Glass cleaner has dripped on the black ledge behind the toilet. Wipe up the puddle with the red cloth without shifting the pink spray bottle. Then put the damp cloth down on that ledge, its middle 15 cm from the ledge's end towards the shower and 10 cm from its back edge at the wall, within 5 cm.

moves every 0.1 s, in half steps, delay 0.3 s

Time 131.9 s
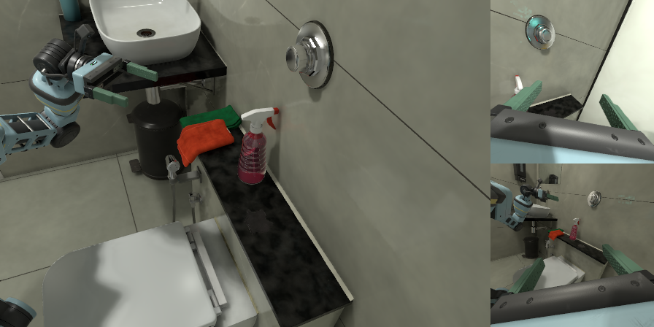C544 R414640279545506589583460461110e338695233 L447615423594507466466495406110e369680465

hold
L501506504500498502500
L503516513499496504495
L508534530501490506500
L512554548502482511496
L515570561501478515500
L518580567500476518496
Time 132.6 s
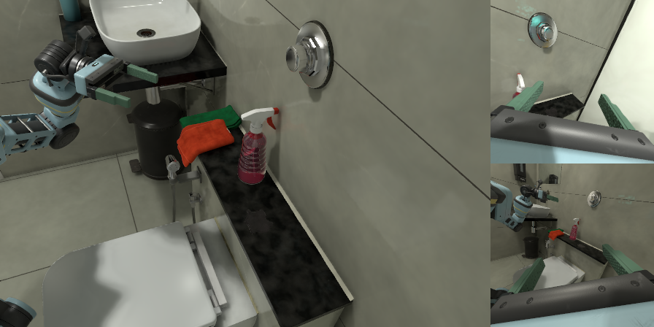C544 R414640279545506589583460461110e338695233 L448619426595510469470494405105e367682464

L517584571500474518500
L516584573500472518495
L516586573500472518500
L516586573500472518496
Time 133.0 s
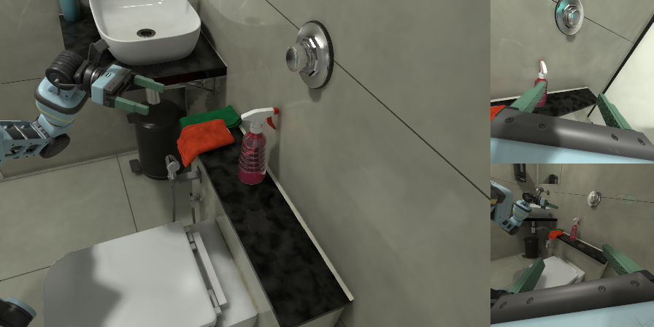C544 R414640279545506589583460461110e338695233 L451635440597521486488492401097e359689461

L515586571500474518500
L515584571502474519495
L514584573502472519500
L513582572500472518496
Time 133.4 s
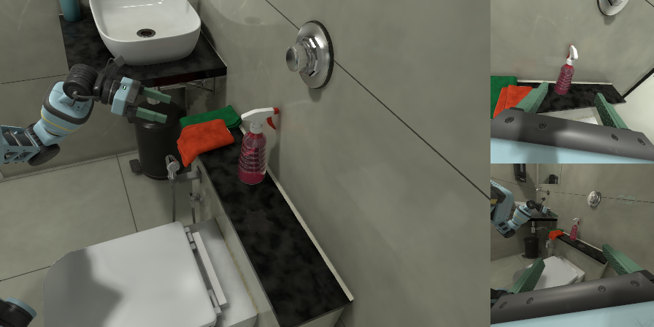C544 R414640279545506589583460461110e338695233 L454654456594534505509491401088e353693457

L513584572500472518500
L513584571500474518496
L511580568500474516500
L509572561501476515500
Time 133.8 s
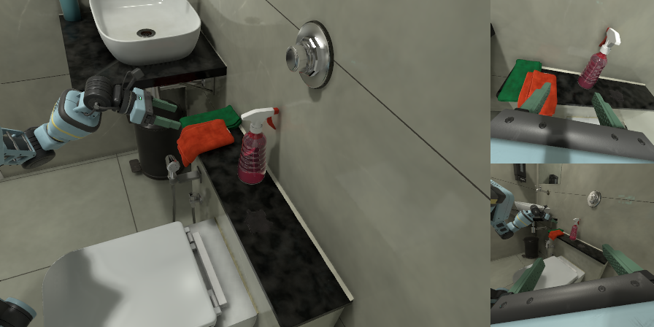C544 R414640279545506589583460461110e338695233 L457672471585547524530494405079e351695456

L508556549501482513500
L505536532500488508500
L503518515501494504500
L501506506
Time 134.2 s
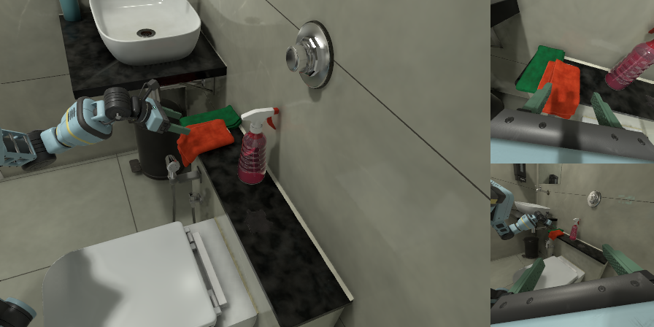C544 R414640279545506589583460461110e338695233 L459686483575555536544498410075e352695455

hold
hold
L500500498500500500496
L504504501
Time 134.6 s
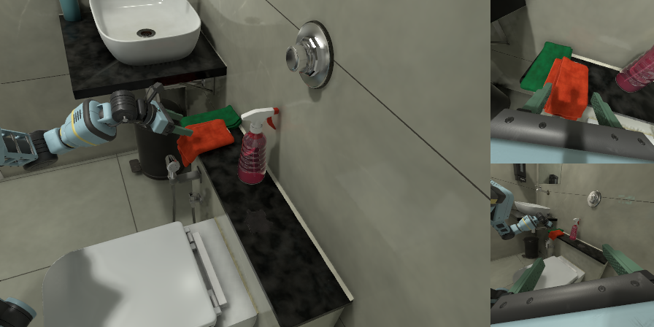C544 R414640279545506589583460461110e338695233 L460690487572557539548500412075e354695455

L514510503500500500492
L531518509
L550528515500502500493
L556534517
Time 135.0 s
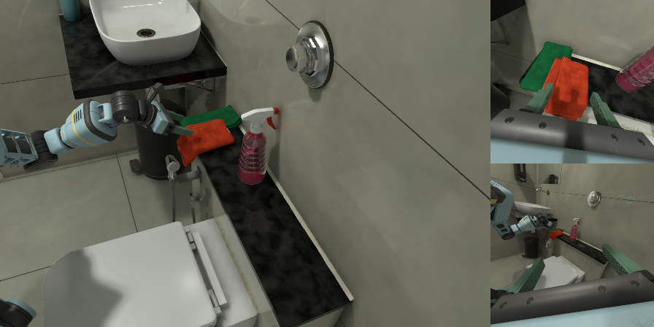C544 R414640279545506589583460461110e338695233 L461691487572557539548500412063e355695455

L550538515498502500500
L537538510
L521536507
L509530504
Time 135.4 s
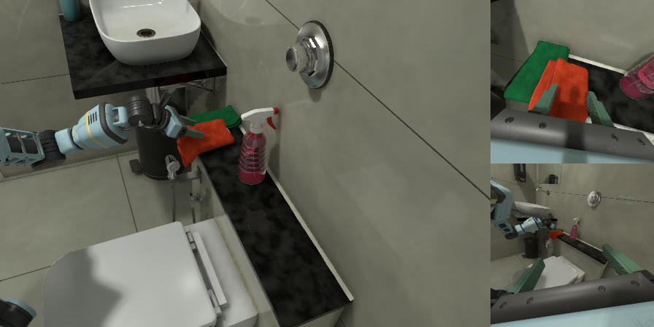C544 R414640279545506589583460461110e338695233 L471697490572557539547500412056e360694455

L502520502
L500514500
L500512500
L500510500
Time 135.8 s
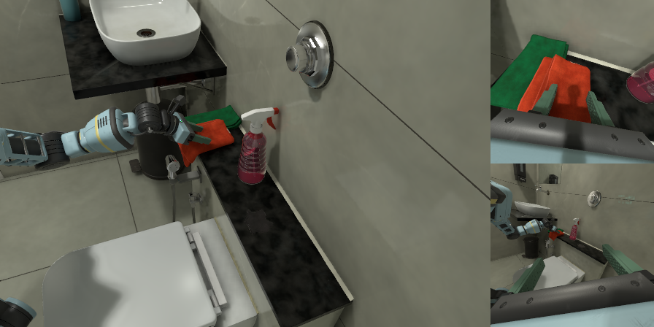C544 R414640279545506589583460461110e338695233 L475704491573557538547499411056e363695454

L500510500
L500508500
L500506500
L500506498500500502500
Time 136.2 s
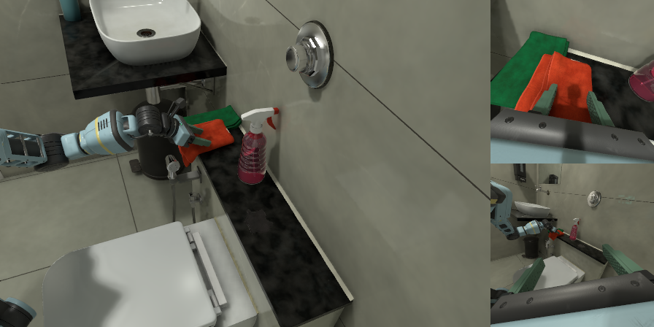C544 R414640279545506589583460461110e338695233 L475706491573557538547499411056e363695454

hold
L500504500
hold
hold
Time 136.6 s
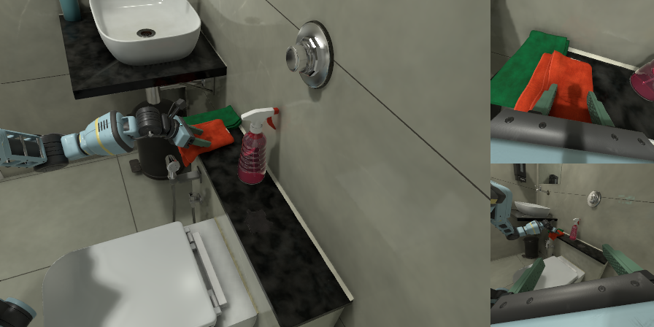C544 R414640279545506589583460461110e338695233 L475706491573557538547500412056e363696453

hold
hold
L500506500
L500506500498500500490
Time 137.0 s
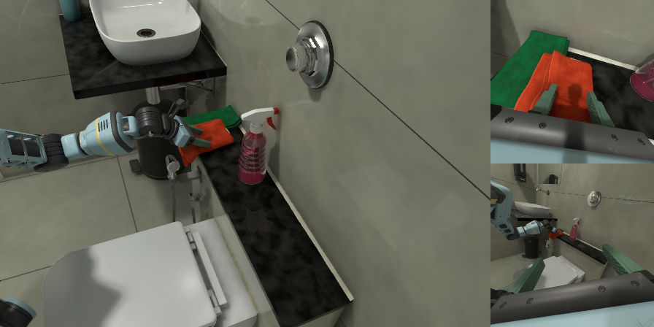C544 R414640279545506589583460461110e338695233 L475706491573557538547500411056e363696453

L500508500498500500490
L500508500498500500490
L500506498500500502490
L500506500500500502490
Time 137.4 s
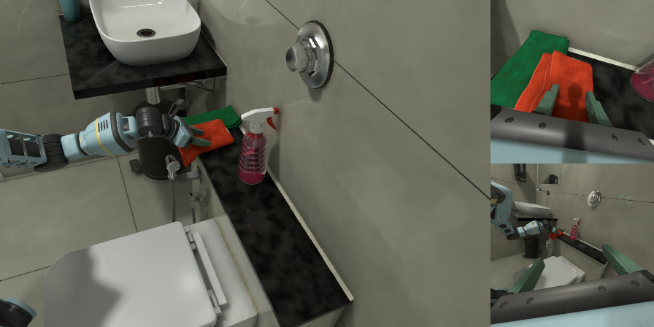C544 R414640279545506589583460461110e338695233 L475707491573557538547500412046e363696453

L500504500498500500490
L500504500498500500490
L500506500500500500490
L500506500500500500490
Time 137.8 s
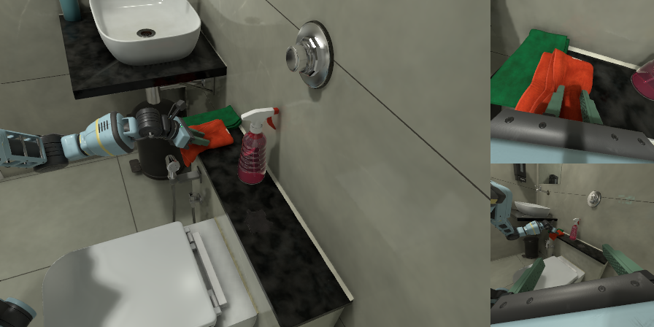C544 R414640279545506589583460461110e338695233 L475707491573557538547500412027e363696453

L500508500500500502492
L500508500500500502493
L500510500498500502494
L498510502498500502495
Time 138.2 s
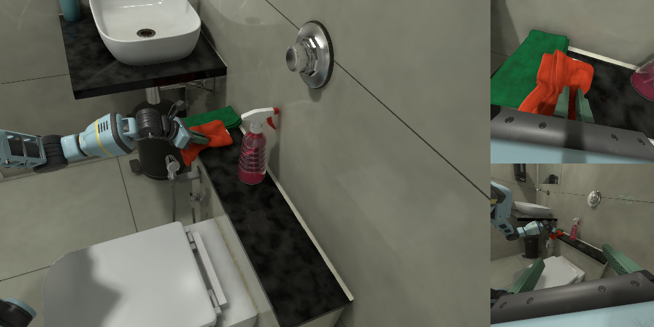C544 R413640279545506589583460461110e338695233 L475707491573557538547500411012e363696453

hold
hold
hold
hold
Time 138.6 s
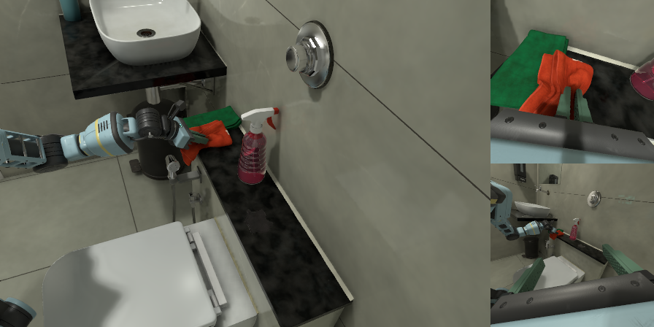C544 R413640279545506589583460461110e338695233 L475707491574556538546499411009e363696453

hold
L494498499499500504500
L491484496499502504500
L483462486499506504500
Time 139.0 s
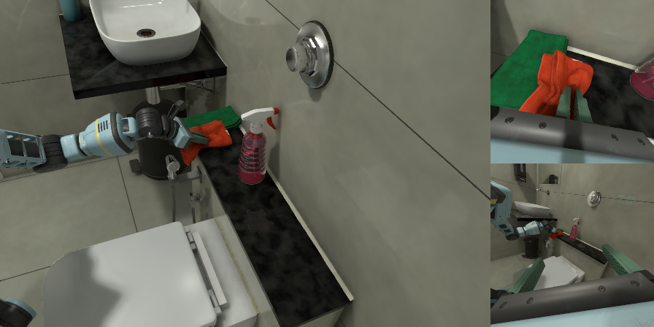C544 R413640279545506589583460461110e338695233 L475707491574556537546499411009e363696453

L476444472499508504500
L469446446499512504500
L466460423499514504500
L467472409499514504500
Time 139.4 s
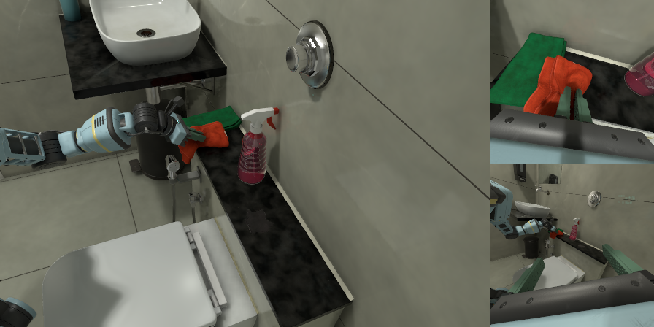C544 R414640279545506589583460461110e338695233 L471700488573559534542500409009e360694456

L473480402499514506500
L485488394499518506500
L498492391499520504500
L514496392498524502500
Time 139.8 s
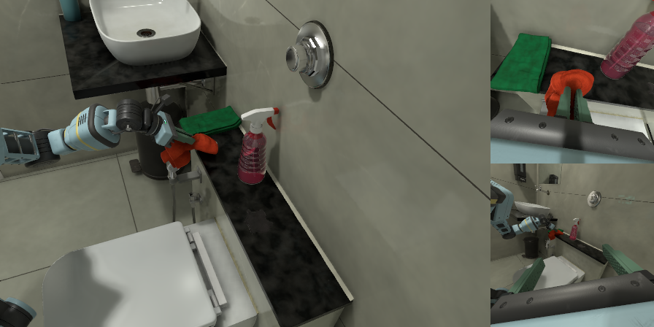C544 R414640279545506589583460461110e338695233 L465694472575561528535500406009e356694456

L525498395498526500500
L534502395500528500500
L540502396500528500500
L547504400500528500500
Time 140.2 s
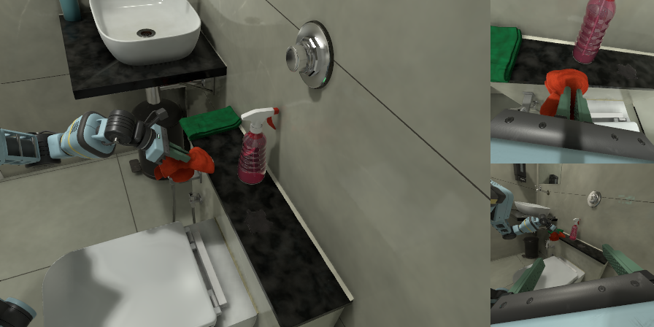C544 R414640279545506589583460461110e338695233 L466692449576563516521500402009e357695455

L552504407500528500500
L563506418498526500500
L577506431498522498500
L591508453499516496500
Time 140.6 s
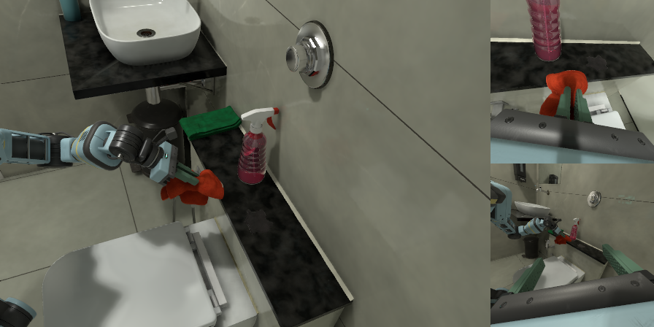C544 R414640279545506589583460461110e338695233 L477693425578562500500500400008e371693453

L598508473499510494500e568494464
L603510488500506492500
L603512496500506492500
L589520504499504494500
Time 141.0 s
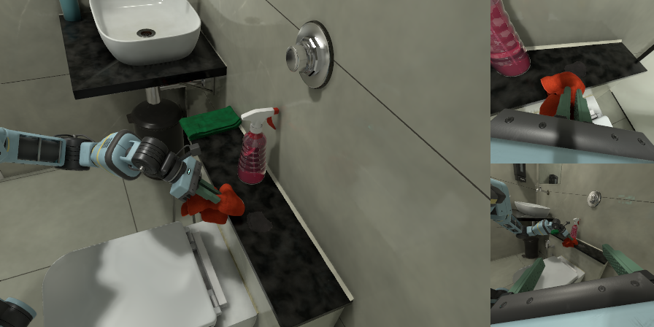C544 R414640279545506589583460461110e338695233 L495694414579560492490500401008e387691447

L570530505499504496500
L548540505499504496500
L530546505
L516544503
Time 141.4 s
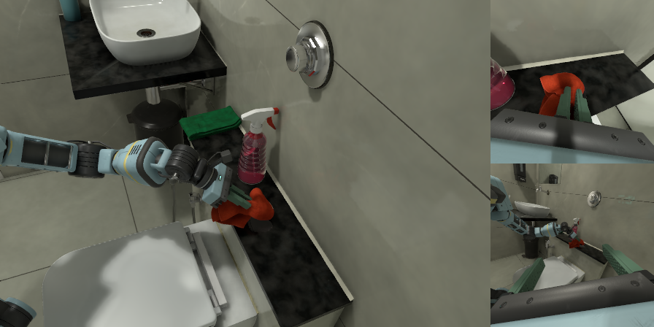C544 R414640279545506589583460461110e338695233 L513698414581557490488500401008e396690441

L507534504
L502524502
hold
L502520502
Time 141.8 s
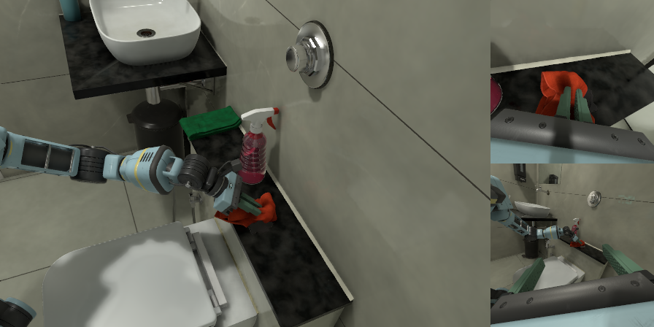C544 R413640279545506589583460461110e338695233 L519705415583555489487500401008e399690437

hold
hold
L504516493501502504500
L508514481501504504500
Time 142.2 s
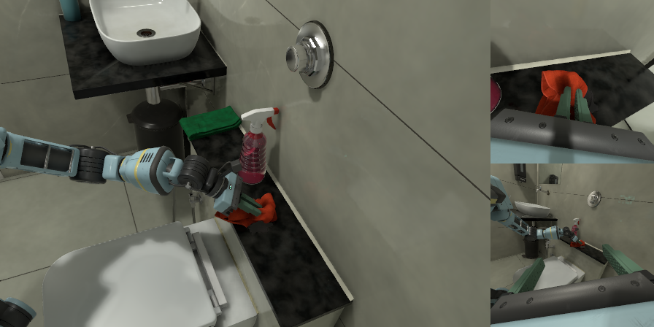C544 R413640279545506589583460461110e338695233 L519705415583554489487499401008e399690437

L514514464502508502500
L515512450502512502500
L512512445499512504500
L507512448499510504500
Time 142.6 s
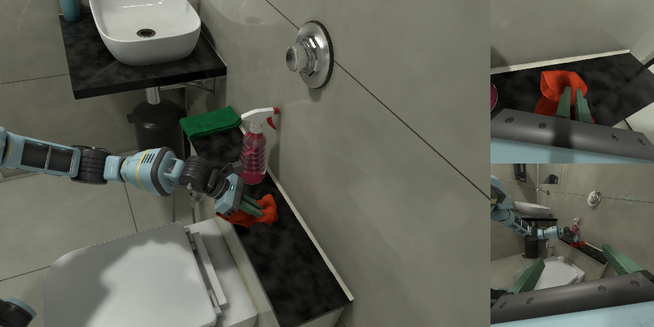C544 R413640279545506589583460461110e338695233 L520705411583555488485500401008e401690435

L497512460500508502500
L485512476502508502500
L476510499499504504500
L471510520499498506500
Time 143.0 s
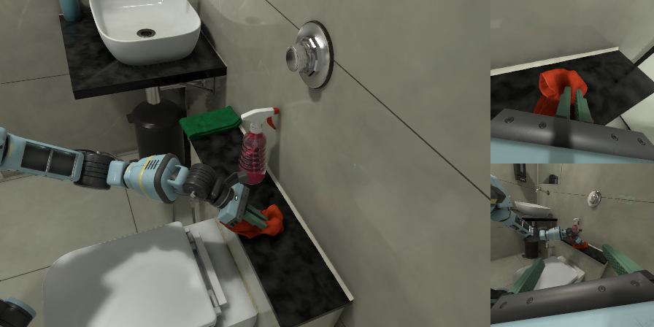C544 R413640279545506589583460461110e338695233 L522705402582555484480501402008e404690431

L470510542501494504500
L473508556501494504500
L485508550502494502500
L501508533
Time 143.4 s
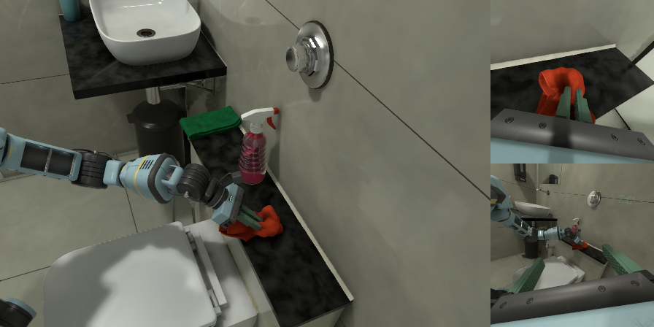C544 R413640279545506589583460461110e338695233 L517705405582556485482500402008e400691435

L514510503
L522508476502504502500
L527510453500508500500
L528510441500510500500
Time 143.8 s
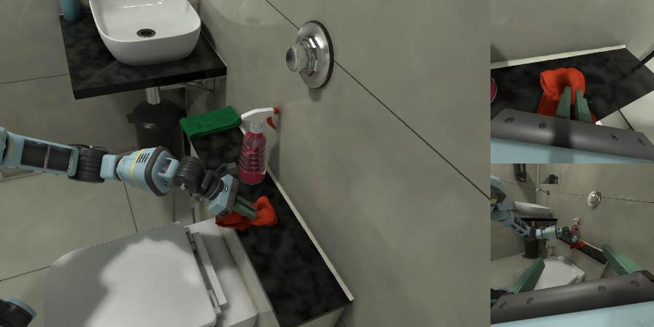C544 R413640279545506589583460461110e338695233 L516705411582556487485500401008e399690438

L525510436500512500500
L524510438500512502500
L519510453498510502500
L511510468
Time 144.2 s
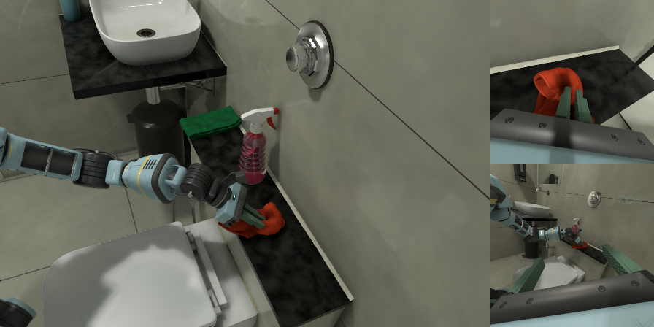C544 R413640279545506589583460461110e338695233 L522705401581556483479501402008e405690431

L504510480
hold
L499510496500504502500
hold
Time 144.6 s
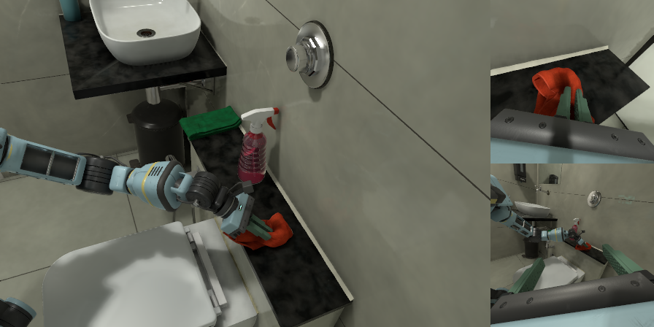C544 R413640279545506589583460461110e338695233 L525705394581555480476500403008e408689426

hold
L504500491
L510490482
L522476468
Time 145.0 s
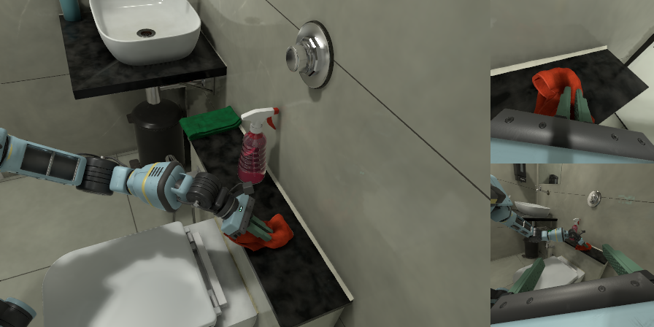C544 R413640279545506589583460461110e338695233 L525705394581555480476500403008e408689426

L532466456
L540472448500504498500
L543486444
L543500446
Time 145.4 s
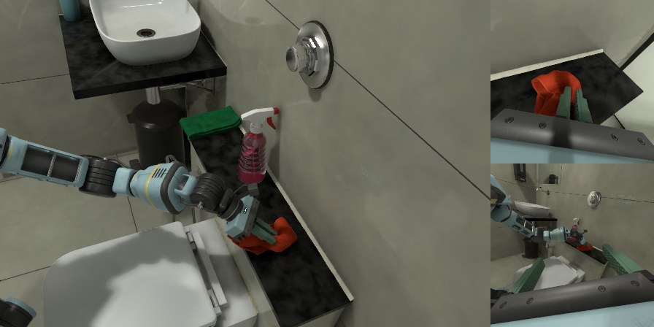C544 R414640279545506589583460461110e338695233 L529700387580556479475500403008e413686421

L538510451
L527520461
L521524470
L517526479
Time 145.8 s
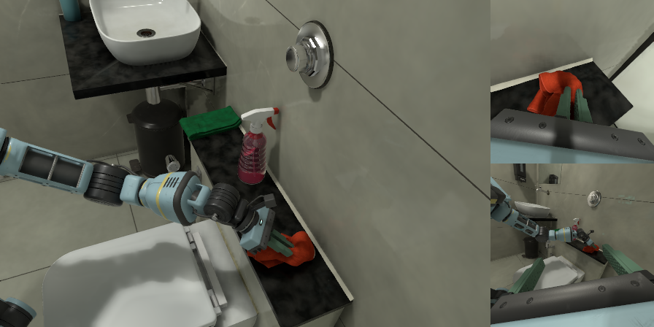C544 R414640279545506589583460461110e338695233 L538700376580556479474500403008e421680409

L512522484
L506514491
hold
L498506498
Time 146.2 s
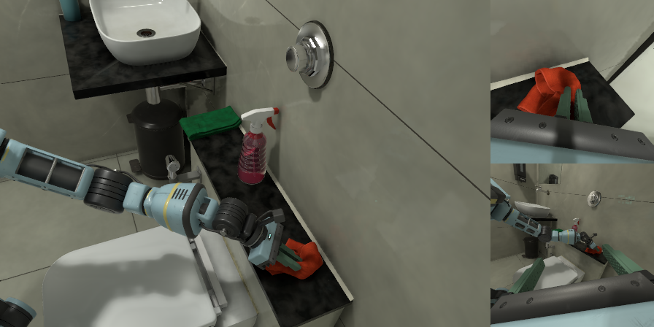C544 R414640279545506589583460461110e338695233 L542705371581555479475500403008e423677402

hold
L498504500500502500540
L500500502498502500540
L501496504498502500540
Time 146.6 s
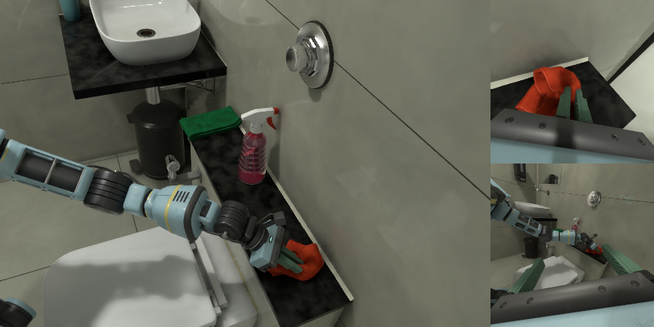C544 R413640279545506589583460461110e338695233 L543705371581555479475500403008e424676402

L501492504498500500529
L500490502500500500500
L494482501
L489470504
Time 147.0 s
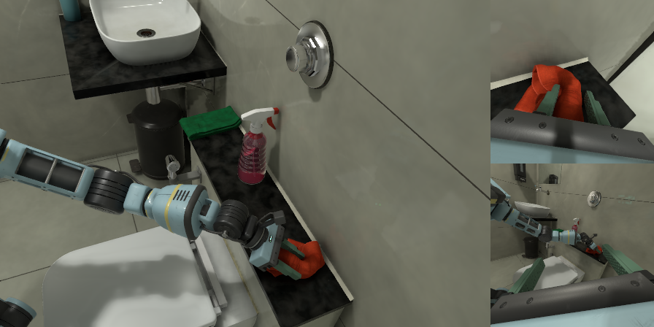C544 R414640279545506589583460461110e338695233 L543704371581555478474499403062e423677402

L480458506
L472448506502500502500
L457442507
L446442511499500504500
